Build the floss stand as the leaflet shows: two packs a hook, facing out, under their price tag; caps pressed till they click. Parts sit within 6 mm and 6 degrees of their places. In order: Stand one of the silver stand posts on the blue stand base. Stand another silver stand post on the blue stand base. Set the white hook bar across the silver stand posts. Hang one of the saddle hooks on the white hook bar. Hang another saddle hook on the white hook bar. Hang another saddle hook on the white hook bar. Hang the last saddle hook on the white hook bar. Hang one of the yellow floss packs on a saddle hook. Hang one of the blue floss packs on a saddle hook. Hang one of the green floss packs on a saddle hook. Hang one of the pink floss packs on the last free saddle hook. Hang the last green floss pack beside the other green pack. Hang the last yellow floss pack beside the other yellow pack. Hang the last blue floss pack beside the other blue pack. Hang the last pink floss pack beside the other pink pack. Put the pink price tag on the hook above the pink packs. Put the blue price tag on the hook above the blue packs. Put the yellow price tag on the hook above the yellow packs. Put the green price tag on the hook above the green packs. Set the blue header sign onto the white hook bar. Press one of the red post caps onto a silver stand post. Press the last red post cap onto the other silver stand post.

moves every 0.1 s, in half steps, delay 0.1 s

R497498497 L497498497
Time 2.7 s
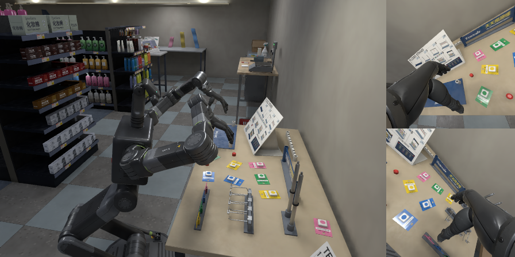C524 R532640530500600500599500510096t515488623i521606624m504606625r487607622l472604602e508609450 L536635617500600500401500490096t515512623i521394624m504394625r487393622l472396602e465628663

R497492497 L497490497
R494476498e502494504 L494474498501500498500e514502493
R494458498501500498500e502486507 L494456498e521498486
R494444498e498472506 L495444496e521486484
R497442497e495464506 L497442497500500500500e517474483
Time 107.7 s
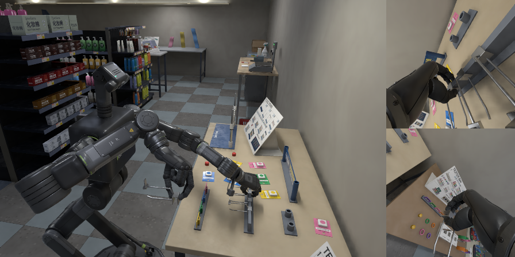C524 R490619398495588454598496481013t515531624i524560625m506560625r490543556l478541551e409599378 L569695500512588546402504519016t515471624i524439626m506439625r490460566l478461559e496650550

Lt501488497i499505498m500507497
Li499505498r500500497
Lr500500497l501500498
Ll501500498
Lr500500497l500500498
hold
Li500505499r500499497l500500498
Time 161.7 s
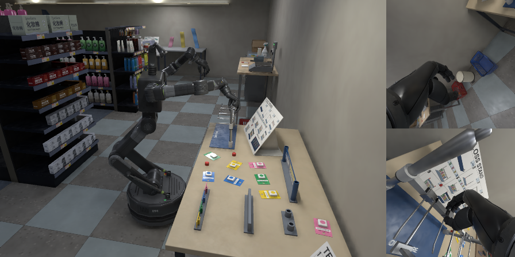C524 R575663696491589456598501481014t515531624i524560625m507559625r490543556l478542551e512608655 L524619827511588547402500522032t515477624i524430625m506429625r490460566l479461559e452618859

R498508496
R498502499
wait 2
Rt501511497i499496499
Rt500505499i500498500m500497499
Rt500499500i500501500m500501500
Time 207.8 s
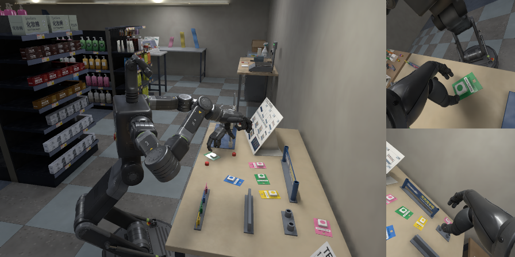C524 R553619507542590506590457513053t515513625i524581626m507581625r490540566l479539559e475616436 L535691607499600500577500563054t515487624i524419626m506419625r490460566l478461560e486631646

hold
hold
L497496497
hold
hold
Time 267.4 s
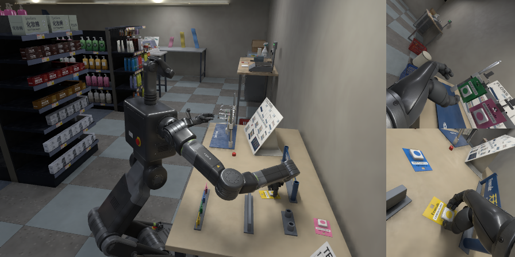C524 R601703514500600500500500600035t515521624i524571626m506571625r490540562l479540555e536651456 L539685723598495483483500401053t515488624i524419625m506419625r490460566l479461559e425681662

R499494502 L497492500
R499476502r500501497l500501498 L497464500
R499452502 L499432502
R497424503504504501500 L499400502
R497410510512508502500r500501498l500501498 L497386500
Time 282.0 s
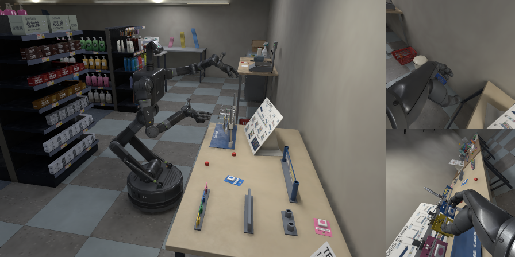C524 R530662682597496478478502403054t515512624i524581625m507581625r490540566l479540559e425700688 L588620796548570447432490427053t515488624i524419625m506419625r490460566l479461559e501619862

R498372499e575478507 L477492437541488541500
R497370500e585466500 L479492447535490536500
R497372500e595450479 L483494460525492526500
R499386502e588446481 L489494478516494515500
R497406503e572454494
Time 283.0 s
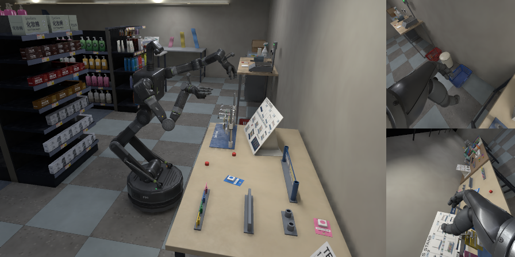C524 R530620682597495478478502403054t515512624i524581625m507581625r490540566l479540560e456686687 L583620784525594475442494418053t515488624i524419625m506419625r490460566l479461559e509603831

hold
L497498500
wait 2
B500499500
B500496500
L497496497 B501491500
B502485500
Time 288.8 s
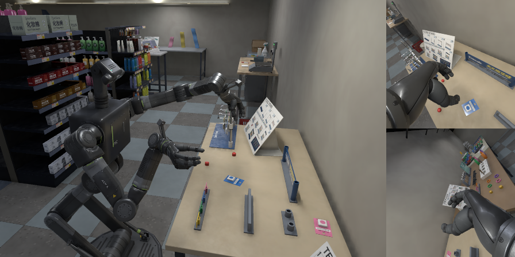C524 R506620457597495477477502403054t515512624i524581625m507581625r490540566l479540560e432686463 L559622559524594476443494418053t515488624i524419625m506419625r490460566l479461559e486604607

L490624474513496513500
L490634471514496514500e509556466
L487634471514496514500e507554459
L489632473514496514500e504556454
L489632473511496514500e502560447
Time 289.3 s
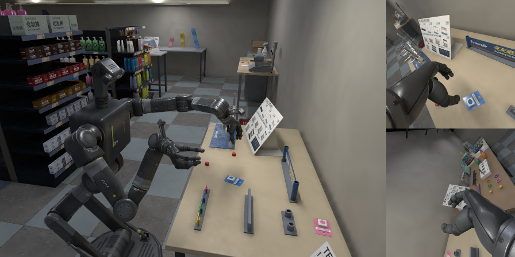C524 R506620457597495477477502403054t515512624i524581625m507581625r490540566l479540560e432686463 L557653552514598487446497416053t515488624i524419625m506419625r490460566l479461559e488617599

L489634473511496514500e498562439
L490624474513496513500e492558431
L491602480512498510500e488548439
L493570486508498506500
L495536493
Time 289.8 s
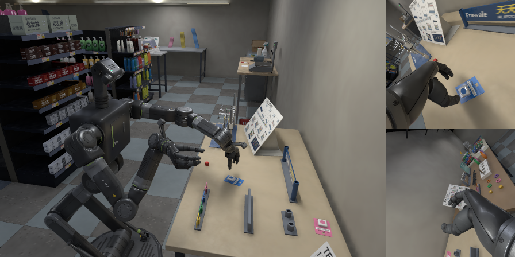C524 R506620457597495477477503403054t515512624i524581625m507581625r490540566l479540560e432686463 L554686546501600499448500414053t515488624i524419625m506419625r490460566l479461559e487632584

hold
L499498502500500500500
hold
hold
hold
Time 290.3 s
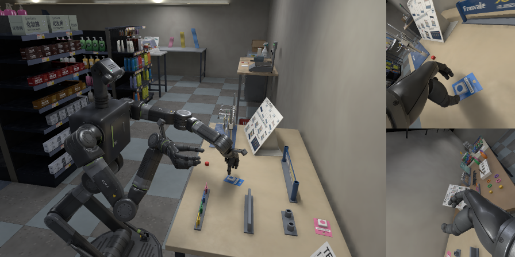C524 R506620457597495477477502403054t515512624i524581625m507581625r490540566l479540560e432686463 L554691545500600500449500414053t515488624i524419625m506419625r490460566l479461559e487634581

L497516503500502500500
L497534503
L497542503
L499536502
L497532500
L497528500
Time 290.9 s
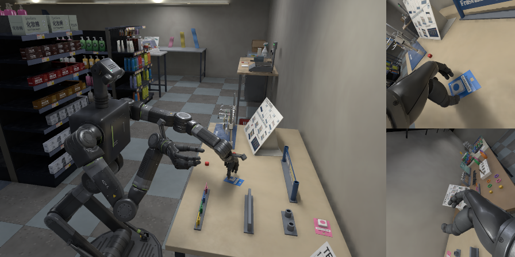C524 R506620457597495477477502403054t515512624i524581625m507581625r490540566l479540560e432686463 L554698545500600500448500414053t515488624i524419625m506419625r490460566l479461559e486638580

L497516500
L497506503
hold
L499498502
hold
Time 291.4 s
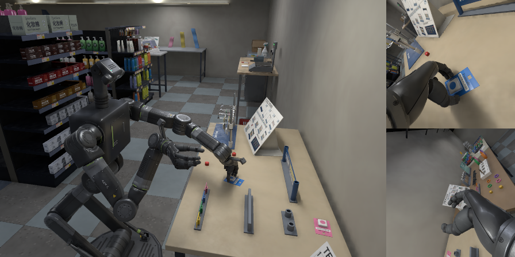C524 R506620457597495477477502403054t515512624i524581625m507581625r490540566l479540560e432686463 L554703545500600500448500414053t515488624i524419625m506419625r490460566l479461559e485641579

hold
Lt500495500i500505500m500505500
hold
Lt500495500i500505500m500505500
Lt500496500i500505500m500505500
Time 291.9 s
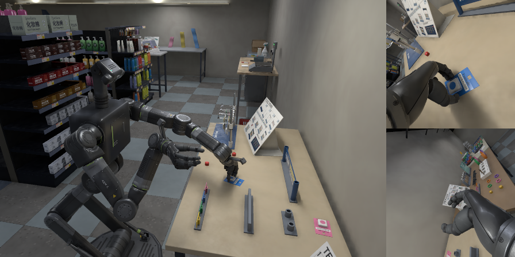C524 R506620457597495477477502403054t515512624i524581625m507581625r490540566l479540560e432686463 L554703545500600500448500414045t515484624i524424625m506423625r490460566l479461559e485641579

Lt500496500i500505500m500505500
Lt500496500i500505500m500505500
Lt500496500i500505500m500505500
Lt500499500i500501500m500501500
Lt500494499i499502499m500502499r500500499l500500499
Lt501489498i499504499m500504498r500500497l500500497
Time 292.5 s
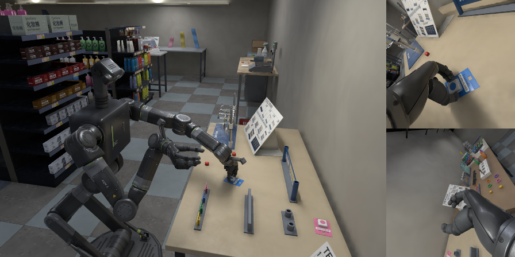C524 R506620457597495477477502403054t515512624i524581625m507581625r490540566l479540560e432686463 L554703545500600500448500414038t515481625i524429626m506429626r490460566l479461559e485641579

Lt501488498i499505499m500505498l501500497
Lt501488498i500507499m500506498r500500497
Lr500500497l501499498
Ll500500498
Lr500500497l500500498
Lr500500497l500500498
hold
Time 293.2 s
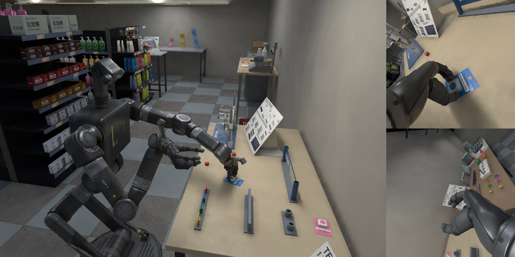C524 R506620457597495477477502403054t515512624i524581625m507581625r490540566l479540560e432686463 L554703545500600500448500414035t515480624i524430625m506429625r491460560l479460555e485641579

Lr499499498l500499498e496518499
Le493528496
Le491532495
Lr500499499l500499499e491526492
L497496500e491524492
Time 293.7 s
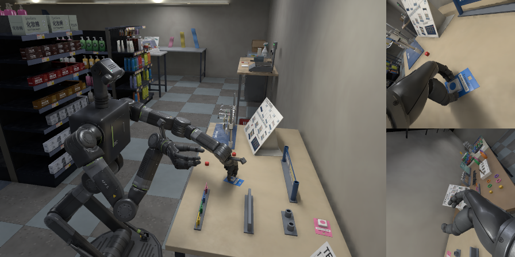C524 R506620457597495477477502403054t515512624i524581625m507581625r490540566l479540560e432686463 L554702545500600500448500414035t515480624i524430625m506429625r490459558l479459552e484645579

L499474502e497506500
L496450502t501488498r500499499
L484424513490504502500
L467412525478508508500
L448428545463512511500
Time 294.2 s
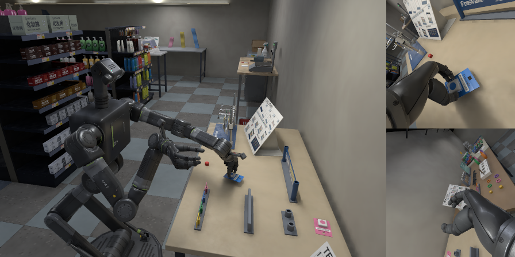C524 R506620457597495477477503403054t515512624i524581625m507581625r490540566l479540560e432686463 L553694546499600498447498415035t515480624i524430625m506429625r490458556l478458551e484646583

L430452557452516515500
L421470568445518517500e469542655
L417472569441520519500
L419476573437518513500
L424480577434514508500
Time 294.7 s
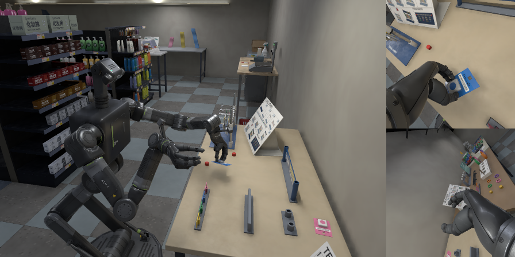C524 R506620458597495477478502403054t515512624i524581625m507581625r490540566l479540560e432686463 L536681558486590459439460432035t515480624i524430625m506429625r490458556l478458551e480653618

L436484582434506498500
L446490585435498491500
L459496582440490485500
L470500574447484480500
L479500563455480479500
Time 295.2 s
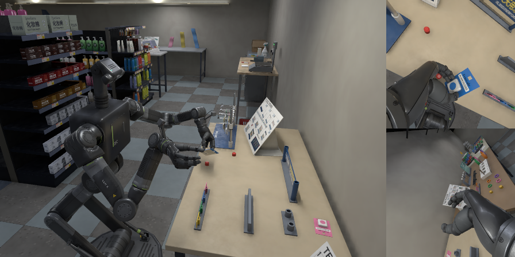C524 R506620458597495477478502403054t515512624i524581625m507581625r490540566l479540560e432686463 L521677577487557418434434464035t515480624i524430625m506429625r490458556l478458551e452663652

L484500554467480481500
L488500547474482481500
L490502541478484482500
L490504541481482482500
L489502542484478482500
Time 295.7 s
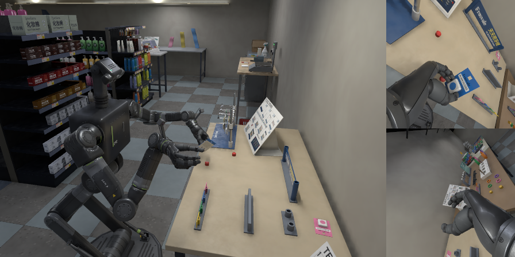C524 R506620458597495477477502403054t515512624i524581625m507581625r490540566l479540560e432686463 L518677590510531405427437472035t515480624i524430625m506429625r490458556l478458551e426664664

L487500541488476480500
L487500541490476481500
L489502545492472478500
L487502557494460472500
L486504568498450465500
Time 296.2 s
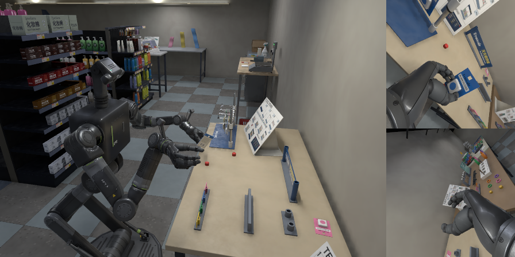C524 R506620458597495477477502403054t515512624i524581625m507581625r490540566l479540560e432686463 L516677602534517407424447463035t515480624i524430625m506429625r490458556l478458551e408672662

L486504577502446463500
L497510586505444465500
L514516594510444469500
L529524604516444474500
L542528607521446478500
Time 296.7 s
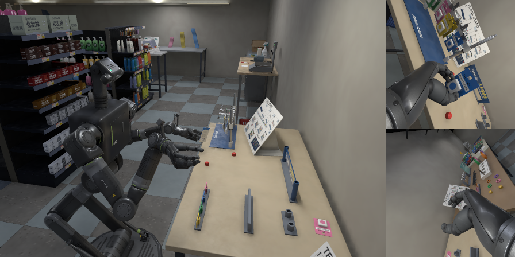C524 R506620458597495477477502403054t515512624i524581625m507581625r490540566l479540560e432686463 L516678624574503433436470429035t515480624i524430625m506429625r490458556l478458551e389691639

L550532606522448482500
L555534607521450484500e582540412
L552532597521456486500
L543524574516466490500
L530514548511476493500
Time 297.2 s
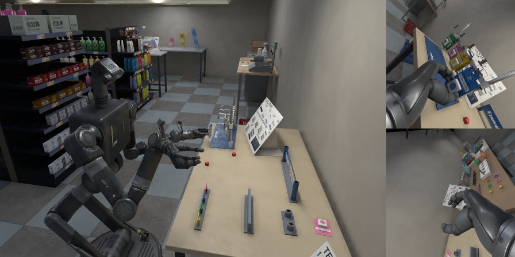C524 R506620458597495477477502403054t515512624i524581625m507581625r490540566l479540560e432686463 L528686653595498470470495405035t515480624i524430625m506429625r490458556l478458551e404703616

L516504521
hold
hold
hold
L501498498
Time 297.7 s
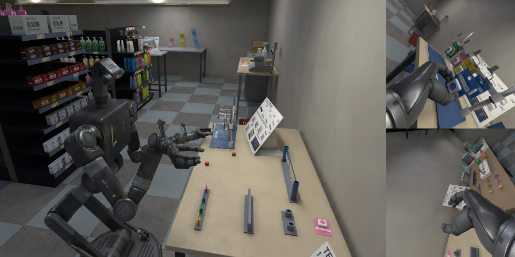C524 R506620458597495477477502403054t515512624i524581625m507581625r490540566l479540560e432686463 L532689660598496480480500402035t515480624i524430625m506429625r490458556l478458551e411704611

L504494498500498500500
L513482497498498499500
L521470494500498497500
L523466493500498497500
L523472493500498497500
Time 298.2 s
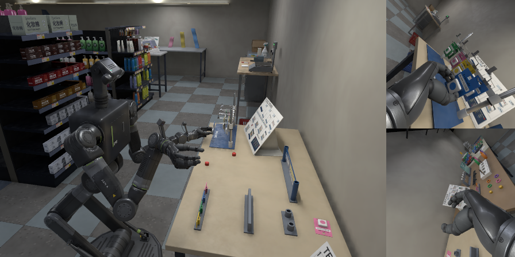C524 R506620458597495477477502403054t515512624i524581625m507581625r490540566l479540560e432686463 L534686660598495481481500402035t515480624i524430625m506429625r490458556l478458551e415704609

L522480495
L521490494498500499500
L521498494
L521502494
L521502494
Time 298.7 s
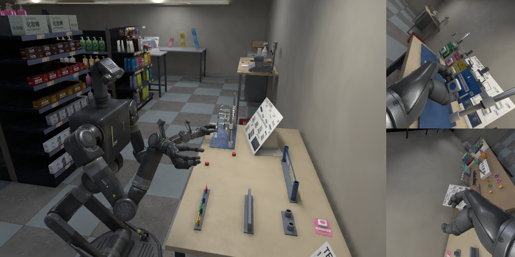C524 R506620458597495477477502403054t515512624i524581625m507581625r490540566l479540560e432686463 L540682659598494482482499402035t515480624i524430625m506429625r490458556l478458551e422703607

L521504494
L523500493
L525500495
L525498495
L519502495
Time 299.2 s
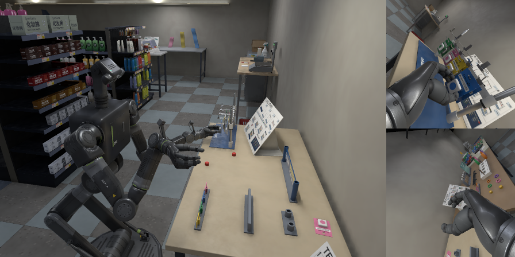C524 R506620458597495477477502403054t515512624i524581625m507581625r490540566l479540560e432686463 L546683658598494482482499402035t515480624i524430625m506429625r490458556l478458551e428702606

Lt502488498m500505500r500499499
hold
hold
hold
Lt501493499i499504499m500503499
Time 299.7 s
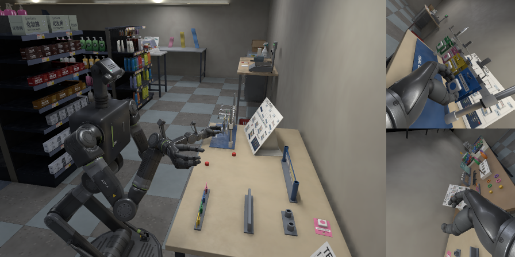C524 R506620458597495477477502403054t515512624i524581625m507581625r490540566l479540560e432686463 L549683657598494482482499402035t516480624i524430626m506429626r490457556l478458551e430701605

Lt500499500i500501500m500501500
Lt500501500i500499500m500499500
Lt500501500i500498500m500498500
Lt500502500i500498500m500497500
Lt500502500i500497500m500497500
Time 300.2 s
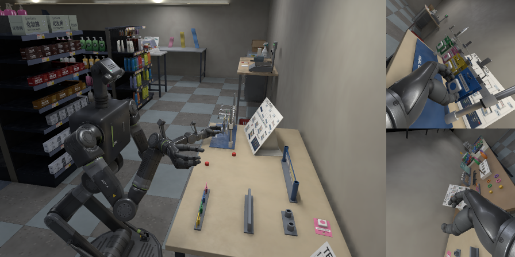C524 R506620458597495477477502403054t515512624i524581625m507581625r490540566l479540560e432686463 L549683657598494482482499402039t516482625i524428626m507428626r490457556l478458551e430701605

Lt500507500i500492500m500492500r500502502l500501501
Lt499505500m500492499r500501503l501503503
Lm500494499r500502508l500502505
Lm500498499l500501503
Ll500500502
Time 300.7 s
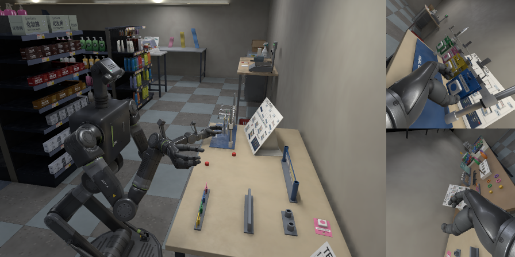C524 R506620458597495477477502403054t515512624i524581625m507581625r490540566l479540560e432686463 L549683657598494482482499402053t515487625i524420626m507419626r490459559l479461554e430701605

Lr500500502l501500502
L489498501r500500502
L462500505
L436502509l500500502
L422502514r500500501
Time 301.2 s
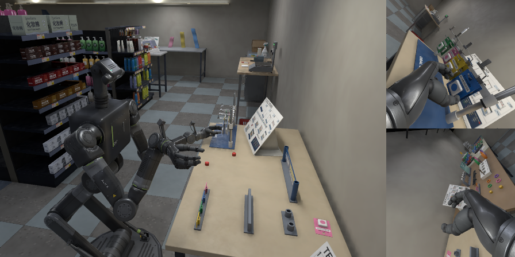C524 R506620458597495477477502403054t515512624i524581625m507581625r490540566l479540560e432686463 L546684658598494482482499402053t515488625i524420626m507419625r490460565l479461557e427702606

L414500507502500501500l500500502
L400500493503502505500
L388500470505504512500
L385496445509504520500e376496481
L390492429513506526500e378486472
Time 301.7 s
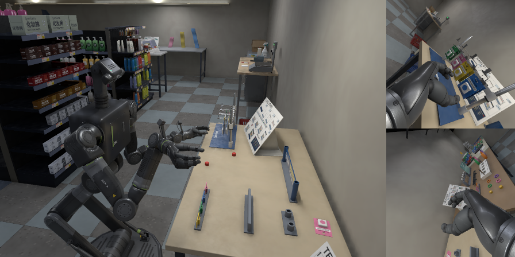C524 R506620458597495477477502403054t515512624i524581625m507581625r490540566l479540560e432686463 L522685657598499481481500402053t515488625i524419626m507419625r490460566l479461560e404705606

L391492421513508531500e373474484
L399492428515510538500e374460524
L417492447520512548500e396450580
L445490476524514556500e438444633
L482490509526514560500e503454655
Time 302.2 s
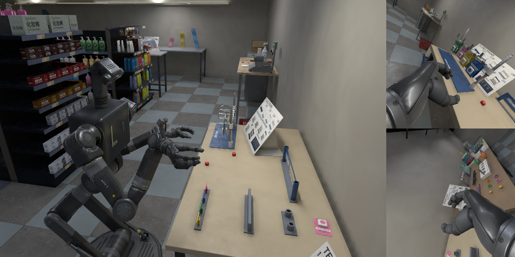C524 R506620457597495477477502403054t515512624i524581625m507581625r490540566l479540560e432686463 L496684640592531477474505403053t515488625i524419626m507419625r490460566l479461560e374697608

L512492533526514560500
L530492545525514561500
L534492546525514561500
L533492545524514559500
L528492541522512552500e592426599
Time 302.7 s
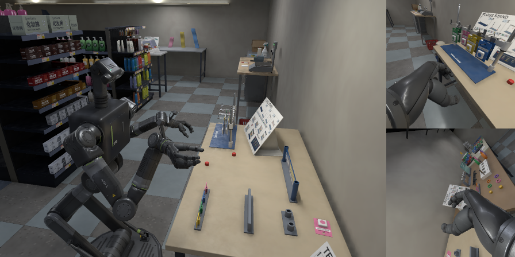C524 R506620458597495477477502403054t515512624i524581625m507581625r490540566l479540560e432686463 L496684647560577479459508409053t515488625i524419626m507419625r490460566l479461560e386685646

L520492532518508538500e570436570
L513492519513504526500
L505496507
hold
hold
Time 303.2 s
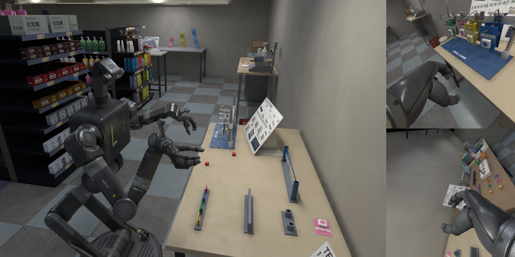C524 R506620458597495477477502403054t515512624i524581625m507581625r490540566l479540560e432686463 L499684655533594488451506413053t515488625i524419626m507419625r490460566l479461560e402672662

hold
hold
hold
L503500497
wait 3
B500500499
B501502494
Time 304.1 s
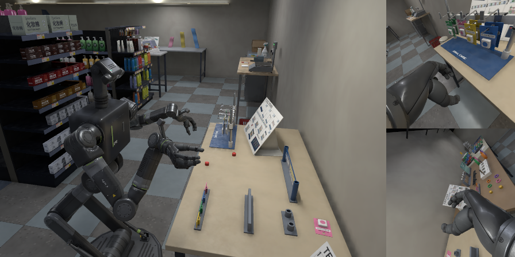C524 R506620458597495477477502403054t515512624i524581625m507581625r490540566l479540560e432686463 L499684655533593488451506413053t515488625i524419626m507419625r490460566l479461560e402672662

B501505487
B502508478
B503510470
B505512462
B505515456
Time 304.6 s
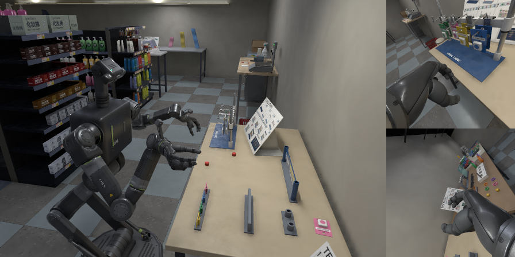C524 R502620454596495471472502404054t515512624i524581625m507581625r490540566l479540560e428686463 L507684651533593486446506416053t515488625i524419626m507419625r490460566l479461560e410672664

B506517449
B507519442
B508521436
B509523431
B509525426
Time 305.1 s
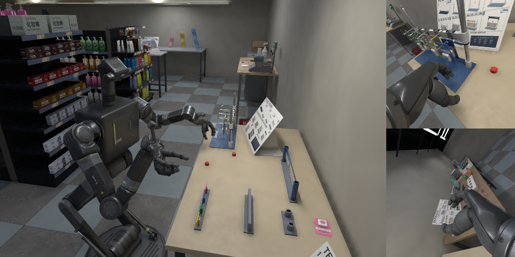C524 R488620442588495454454502411054t515512624i524581625m507581625r490540566l479540560e418686465 L531684634529593480431506428053t515488625i524419626m507419625r490460566l479461560e439672666

B510526422
B510526418
B511527416
B511528415
B511528415
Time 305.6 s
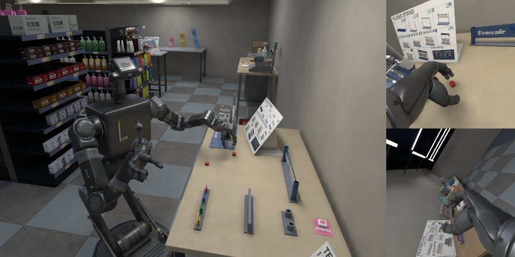C524 R464620430571495430430502428054t515512624i524581625m507581625r490540566l479540560e403686472 L560684601522593472413506451053t515488625i524419626m507419625r490460566l479461560e481672658

B511528415
B511528416
B511527417
B510526419
B510526421
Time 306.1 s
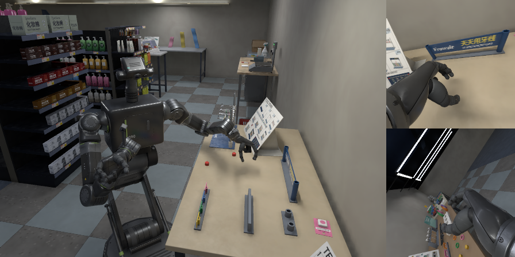C524 R435620425547495412412502453054t515512624i524581625m507581625r490540566l479540560e390686484 L580684559512593467402506480053t515488625i524419626m507419625r490460566l479461560e521672637

B509524426
B509523430
B508521436
B507520441
B506517447
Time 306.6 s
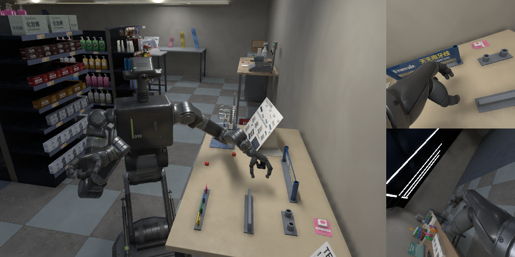C524 R410620428521495402402502479054t515512624i524581625m507581625r490540566l479540560e382686497 L585684518503594465400506507053t515488625i524419626m507419625r490460566l479461560e550672609

B505515454
B505513461
B504511469
L498498499 B502508477
B501505485
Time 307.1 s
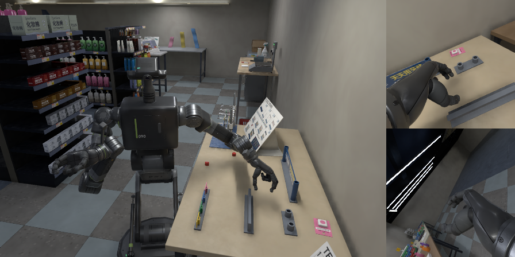C524 R395620433505495400400502495054t515512624i524581625m507581625r490540566l479540560e380686505 L583684494497594465403506522053t515488625i524419626m507419625r490460566l479461560e563672589

B501502493
hold
hold
hold
hold
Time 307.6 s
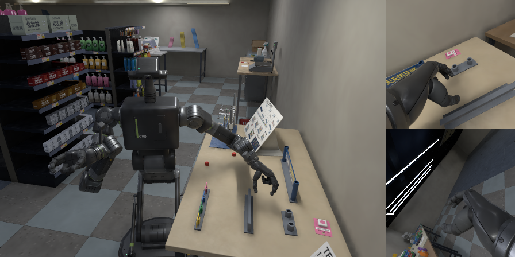C524 R393620434502495400400502498054t515512624i524581625m507581625r490540566l479540560e379686507 L582684489497593465403506525053t515488625i524419626m507419625r490460566l479461560e565672586

L527502486506500499500
L558504470511502499500
L589506454515502497500
L603508447518502497500e547444446
L610508445518502497500e549432437
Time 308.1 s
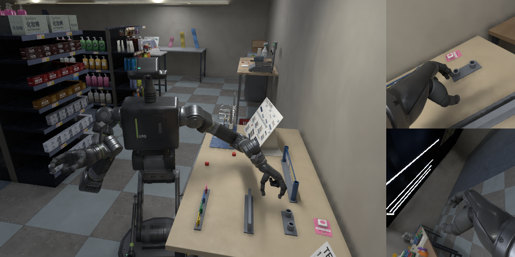C524 R393620434502495400400502497054t515512624i524581625m507581625r490540566l479540560e379686507 L593686485497596471404505527053t515488625i524419626m507419625r490460566l479461560e569667580

L608508444518504497500
L601506449518504497500
L594504455517502495500
L590504460514500496500
L588506458514500496500e483514404
